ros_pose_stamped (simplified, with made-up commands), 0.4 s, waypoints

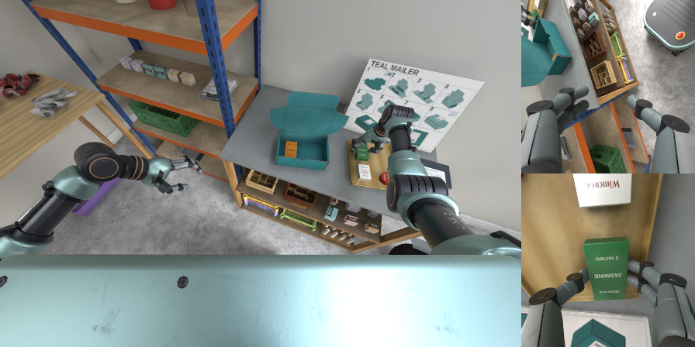R 626 -462 23, 15 -3 -99, 18 98 0, 47, tips 0 -32 145, 12 32 146, -12 32 146. L 400 227 173, 28 -50 -82, -56 61 -56, 55, tips 0 37 146, 12 -35 146, -12 -35 146. Base. Head 0 60. Camera 120 0 687, 50 0 -87, 0 -100 0
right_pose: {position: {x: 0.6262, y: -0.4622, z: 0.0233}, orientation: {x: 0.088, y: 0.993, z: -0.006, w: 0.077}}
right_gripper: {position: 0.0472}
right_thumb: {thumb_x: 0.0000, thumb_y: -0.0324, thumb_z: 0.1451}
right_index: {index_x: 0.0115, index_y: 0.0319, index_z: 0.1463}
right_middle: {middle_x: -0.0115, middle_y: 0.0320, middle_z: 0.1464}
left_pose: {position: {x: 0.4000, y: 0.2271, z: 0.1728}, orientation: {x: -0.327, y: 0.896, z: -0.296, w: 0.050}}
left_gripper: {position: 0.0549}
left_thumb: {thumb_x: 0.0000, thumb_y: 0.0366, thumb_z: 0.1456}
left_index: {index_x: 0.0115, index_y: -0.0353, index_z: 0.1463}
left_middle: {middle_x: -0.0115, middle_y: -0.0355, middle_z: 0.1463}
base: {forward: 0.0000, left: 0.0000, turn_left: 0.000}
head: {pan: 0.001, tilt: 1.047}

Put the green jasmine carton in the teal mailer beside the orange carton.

right_pose: {position: {x: 0.6265, y: -0.4621, z: 0.0666}, orientation: {x: 0.091, y: 0.993, z: -0.006, w: 0.078}}
right_gripper: {position: 0.0327}
right_thumb: {thumb_x: 0.0000, thumb_y: -0.0241, thumb_z: 0.1435}
right_index: {index_x: 0.0115, index_y: 0.0251, index_z: 0.1453}
right_middle: {middle_x: -0.0115, middle_y: 0.0252, middle_z: 0.1454}
left_pose: {position: {x: 0.3998, y: 0.2270, z: 0.1729}, orientation: {x: -0.327, y: 0.896, z: -0.296, w: 0.050}}
left_gripper: {position: 0.0545}
left_thumb: {thumb_x: 0.0000, thumb_y: 0.0369, thumb_z: 0.1456}
left_index: {index_x: 0.0115, index_y: -0.0356, index_z: 0.1464}
left_middle: {middle_x: -0.0115, middle_y: -0.0358, middle_z: 0.1464}
base: {forward: 0.0007, left: -0.0007, turn_left: 0.000}
